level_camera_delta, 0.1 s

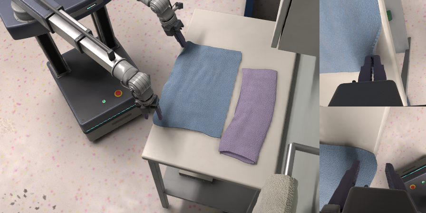R -140 1274 689, 9 100 -1, -98 9 16, 46. L -7 1257 1031, 36 92 -12, -80 37 47, 3. Camera 2105, -8 86 50, 100 9 0

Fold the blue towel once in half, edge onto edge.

R499500501 L503498496499500497497
